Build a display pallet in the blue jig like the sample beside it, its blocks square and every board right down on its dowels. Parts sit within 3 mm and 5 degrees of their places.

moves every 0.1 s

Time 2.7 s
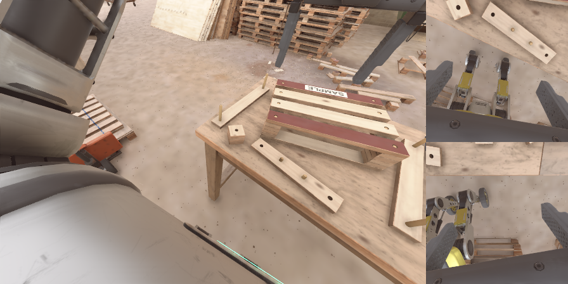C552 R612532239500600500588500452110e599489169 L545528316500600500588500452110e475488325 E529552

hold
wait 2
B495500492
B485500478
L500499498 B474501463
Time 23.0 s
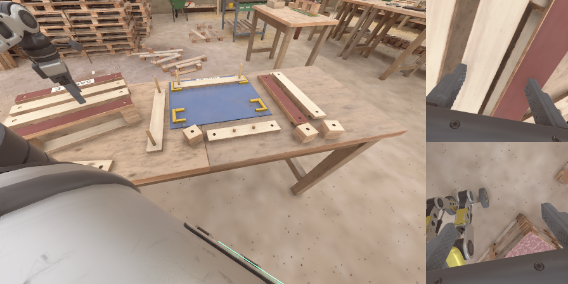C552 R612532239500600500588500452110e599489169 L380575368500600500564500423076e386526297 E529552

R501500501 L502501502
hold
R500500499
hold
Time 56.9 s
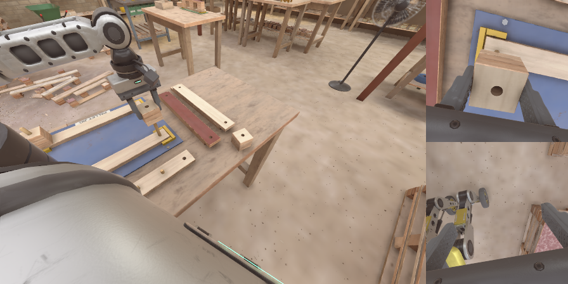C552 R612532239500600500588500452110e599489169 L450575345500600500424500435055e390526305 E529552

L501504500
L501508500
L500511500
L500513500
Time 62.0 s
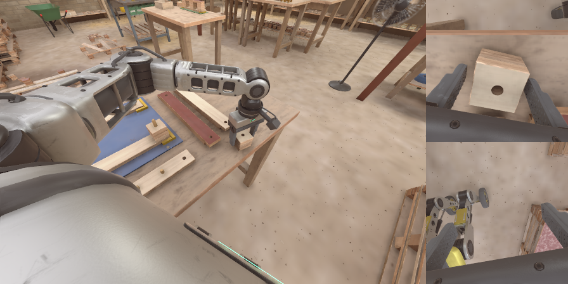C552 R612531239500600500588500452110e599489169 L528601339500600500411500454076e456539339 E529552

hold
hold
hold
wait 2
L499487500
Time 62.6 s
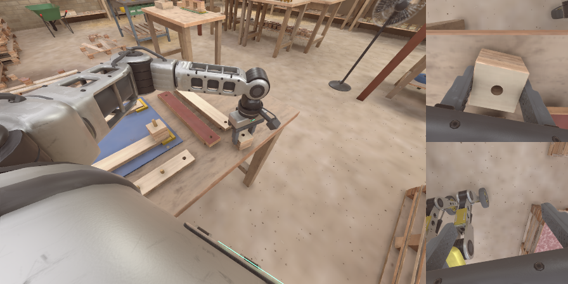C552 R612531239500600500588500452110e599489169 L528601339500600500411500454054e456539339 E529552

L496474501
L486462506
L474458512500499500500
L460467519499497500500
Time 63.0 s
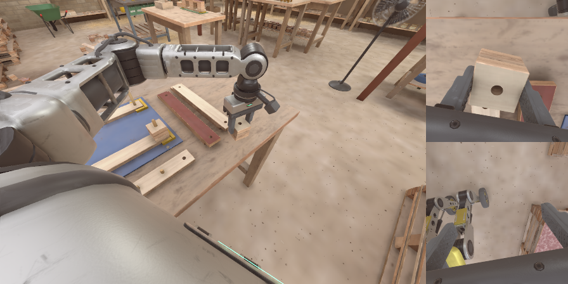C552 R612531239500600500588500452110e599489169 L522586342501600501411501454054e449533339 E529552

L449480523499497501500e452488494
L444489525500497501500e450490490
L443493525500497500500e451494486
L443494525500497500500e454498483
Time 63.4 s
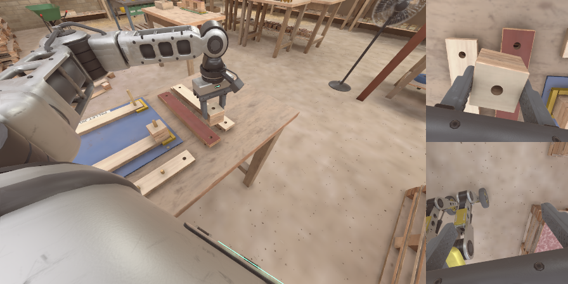C552 R612532239500600500588500452110e599489169 L498580352501600500414501450054e428529335 E529552

L443493526500496501500e460497482
L444493526500496501500e464496481
L444493526500497500500e467496480
L443494525500497500500e471497480
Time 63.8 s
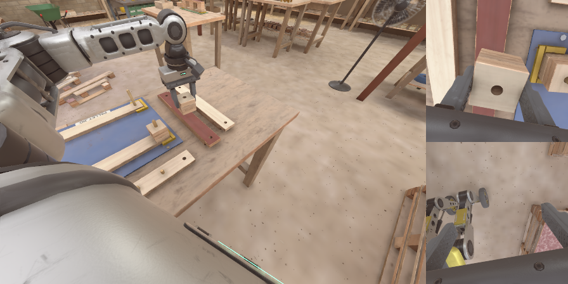C552 R612532239500600500588500452110e599489169 L473577364501600500416500445054e411528327 E529552

L443494525500497501500e476497482
L444493525500497501500
L444493526500497500500
L444493526501497500500
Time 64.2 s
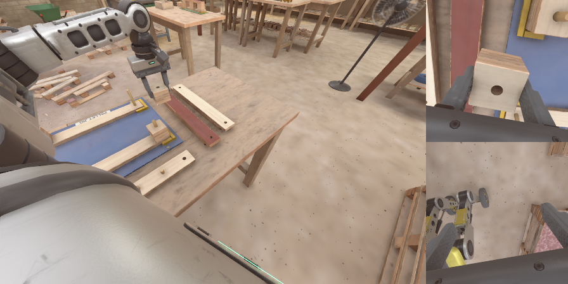C552 R612532239500600500588500452110e599489169 L449575375501600499419500441054e403527320 E529552

L443493525501497501500
L443493525500497501500
L445494525500497500500
L452495523501497500500
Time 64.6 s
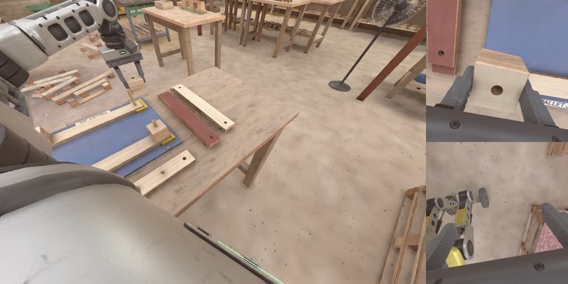C552 R612532239500600500588500452110e599489169 L424572386501600499422500438054e401527318 E529552

L460497519501497501500
L474505513
L486512508
L495510503
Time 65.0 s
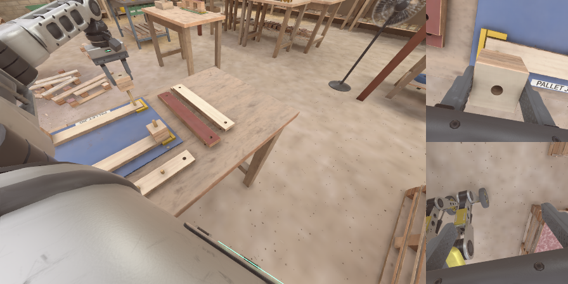C552 R612532239500600500588500452110e599489169 L411574392500600500424500435054e404527321 E529552

hold
L501500500
hold
hold
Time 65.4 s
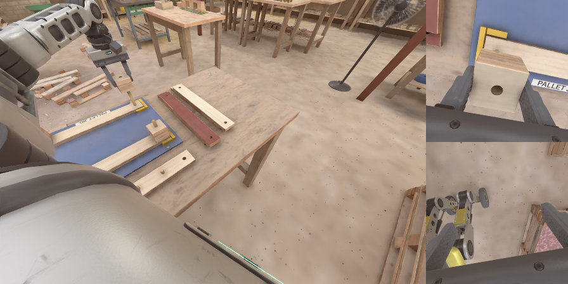C552 R612532239500600500588500452110e599489169 L410575392500600500424500436054e404527321 E529552

L500503500
L500507500
L500511500
L500514500500499500500
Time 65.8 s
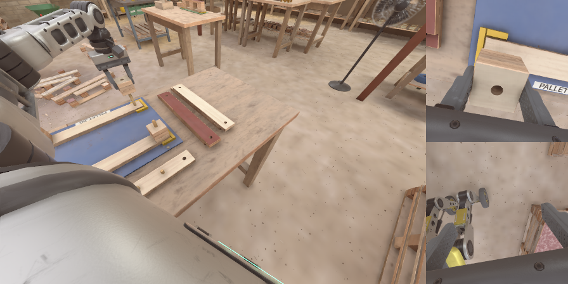C552 R612532239500600500588500452110e599489169 L411579392500600500424500435054e403528320 E529552

L500521500
L500527500e499502500
L500530500
L500528500
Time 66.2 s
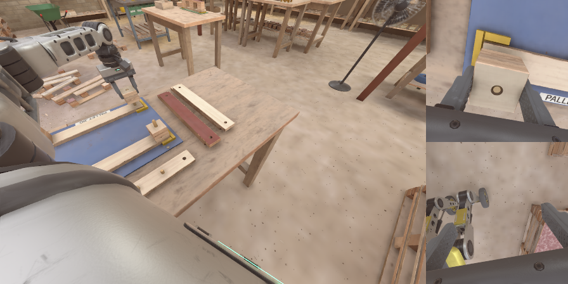C552 R612532239500600500588500452110e599489169 L410590392500600500424500435054e404530320 E529552

L500524499
L500516500
L500508500
hold
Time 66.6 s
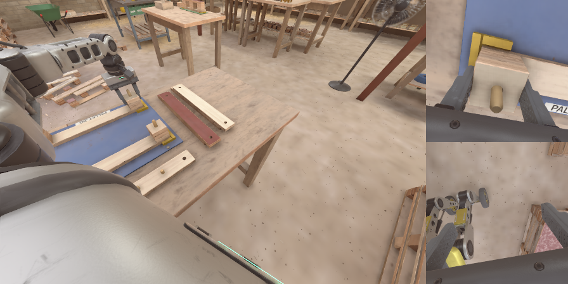C552 R612532239500600500588500452110e599489169 L410596392500600500424500435054e404532321 E529552

hold
L501502500500501500522
hold
hold
L500500500
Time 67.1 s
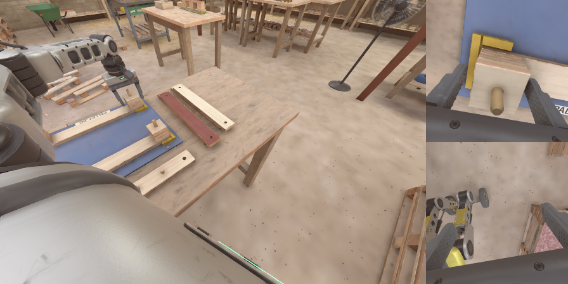C552 R612532239500600500588500452110e599489169 L411597392500600500424500435076e404532321 E529552

hold
hold
hold
L500489500
L500477500
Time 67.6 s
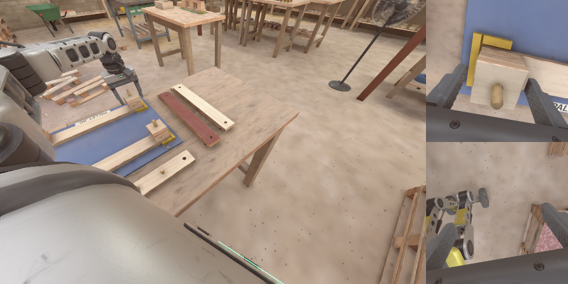C552 R612532239500600500588500452110e599489169 L411593392500600500424500435076e404531320 E529552

L500465500
L500459500
L500463500
L500474500
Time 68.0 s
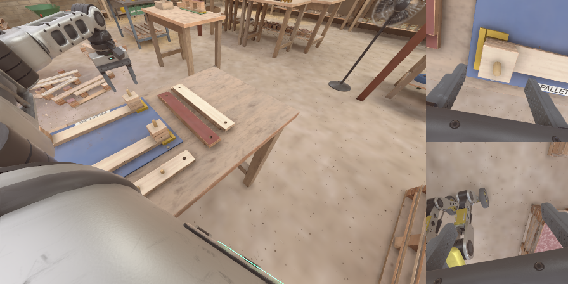C552 R612532239500600500588500452110e599489169 L411578392500600500424500435076e403528320 E529552

L500487500
L500496500
hold
hold
B500500501
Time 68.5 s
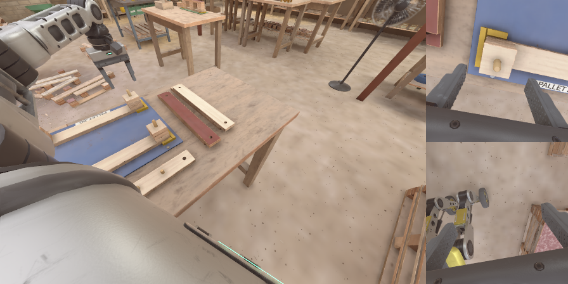C552 R612532239500600500588500452110e599489169 L411575392500600500424500435076e403527320 E529552

B499500506
B498500515
B497500527
L498500499 B495500538
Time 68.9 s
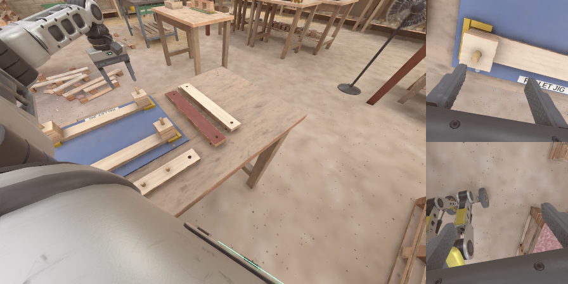C552 R612532239500600500588500452110e598489167 L411575392500600500424500435076e405527322 E529552

R500500501 L498500499500499500500 B494500548
L498500499 B493500556
R500500501 B493499563
B492499569
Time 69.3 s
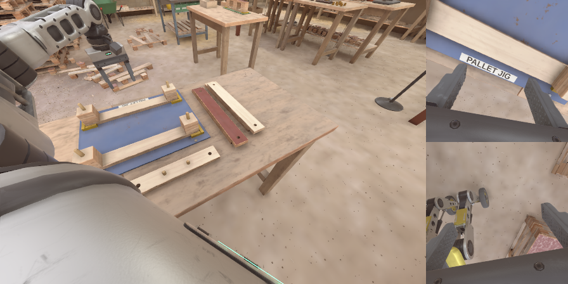C552 R612532239500600500588500452110e598489167 L410575392500600500424500435076e406527323 E529552

B491499574
B491500577
L499500499 B491500578
B491499577
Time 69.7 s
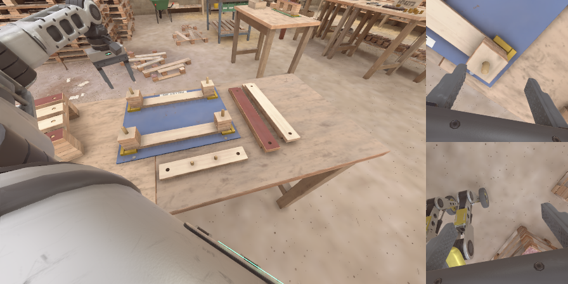C552 R612532239500600500588500452110e598489166 L410576391500600500424500435076e406527323 E529552

R500500500 L500500500 B491499575
B492499571
B492500565
B493500558
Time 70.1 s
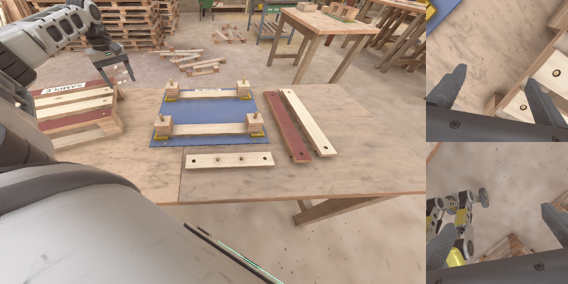C552 R612532239500600500588500452110e598489167 L410576392500600500424500435076e405527322 E529552

L501500500 B494500551
B495499542
B496500531
R500500499 L501500500 B498500520
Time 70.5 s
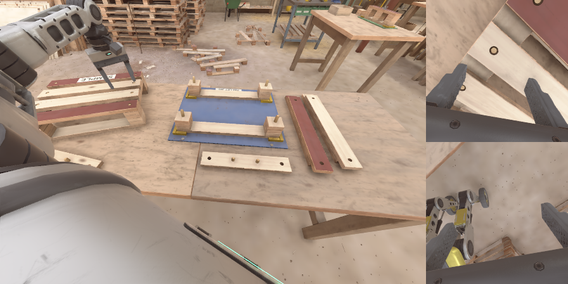C552 R612532239500600500588500452110e599489169 L410575392500600500424500435076e404527321 E529552

R500500499 L501500501 B499500509
L502500501
hold
hold
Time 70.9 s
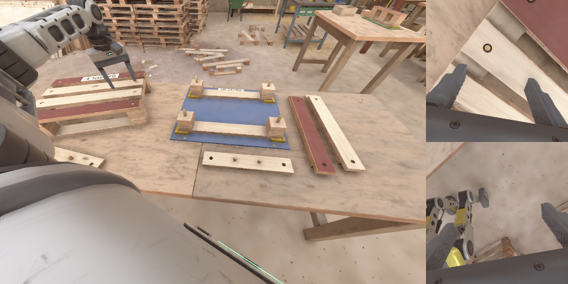C552 R612532239500600500588500452110e599489169 L411576392500600500424500435076e403527320 E529552

hold
L498490497500499500500
L496481492500498500500
L490484482500496500500
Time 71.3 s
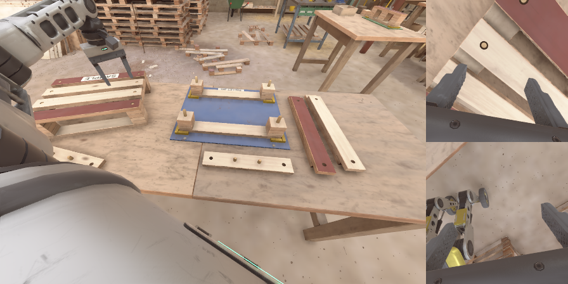C552 R612532239500600500588500452110e599489169 L409571389500600500426500433076e402526319 E529552

L483493471500493500500
L476500460500490500500
L472504453500488500500
L471506449499487499500
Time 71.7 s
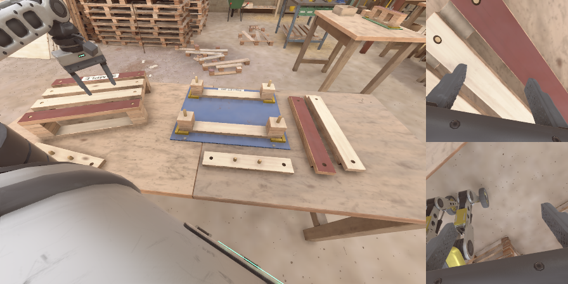C552 R612532239500600500588500452110e599489169 L398571371500600501437500422076e389526303 E529552

L470506448499487499500
L470506449500487500500e480500448
L470506448500487500500e485503447
L470506449499487499500
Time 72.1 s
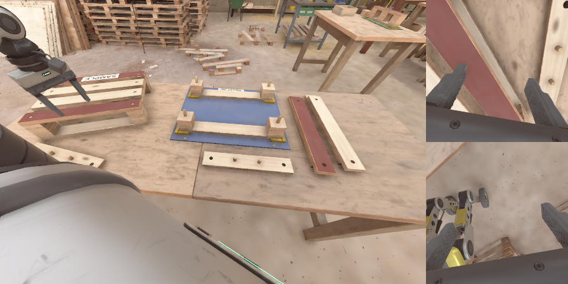C552 R612532239500600500588500452110e599489169 L385574349500600501454501411076e380526279 E529552

L470506449499488500500
L471507450499488500500
L473510453499488500500e501504455
L479519463500491500500e503506465
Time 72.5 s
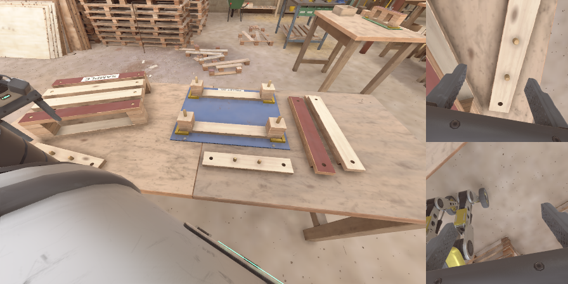C552 R612532239500600500588500452110e599489169 L373578328500600500471500404076e379526258 E529552

L485528475500494500500e502505476
Re500501500 L492529487e502505489
L497524495500499500500e501506496
L499514499500499500500
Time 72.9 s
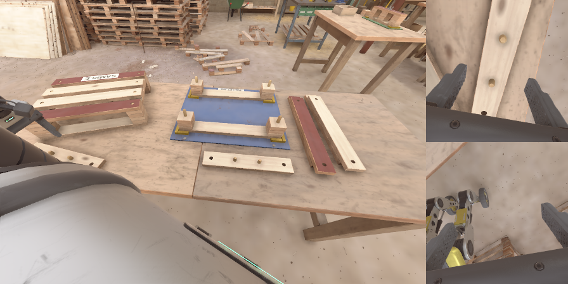C552 R612532239500600500588500452110e599489169 L370589322500600500475501403076e380528251 E529552

L500505500
hold
hold
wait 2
L500511500
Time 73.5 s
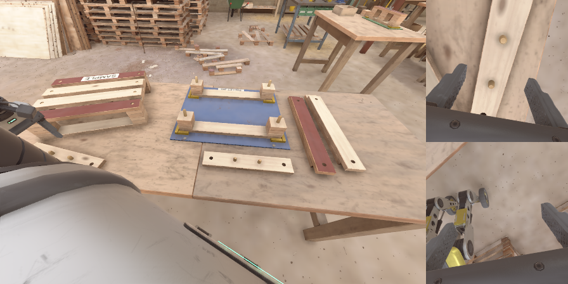C552 R612532239500600500588500452110e599489169 L370589322500600500475500403076e380529251 E529552

L499522500
L499528501
L499529501
L500527500
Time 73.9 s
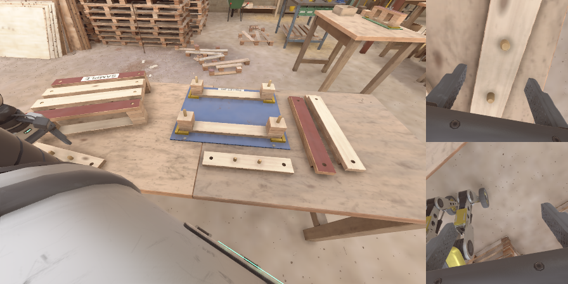C552 R612532239500600500588500452110e599489169 L370601323500600500475500403076e380531253 E529552

L500522500e500507503
L500512500e500507503
hold
hold
